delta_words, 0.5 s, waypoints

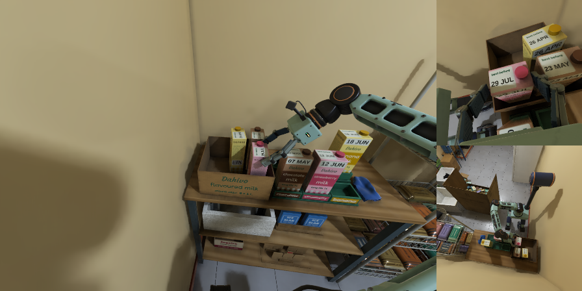R 170 355 455, -67 74 9, 14 1 99, 101. Base. Head 4 35. Camera 552, 0 58 81, 100 0 0

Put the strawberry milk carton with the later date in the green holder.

R right 0 tipaway 0 close 22
